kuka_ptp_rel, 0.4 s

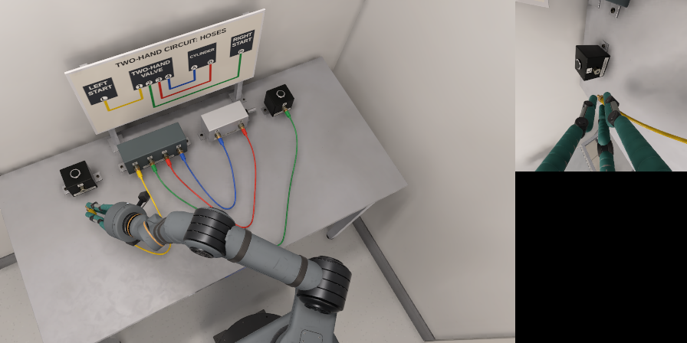R joints 42 -86 66 86 22 -29 -127, 673 320 101, 65 47 -60, -6 -75 -65, 17. Torso joints 822. Camera 175 185 1326, 30 -27 -91, -46 -88 11

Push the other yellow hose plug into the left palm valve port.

PTP_REL {A1 -12.50, A2 9.69, A3 5.34, A4 -4.93, A5 25.43, A6 -5.77, A7 -6.36}
GRIP(0.0)
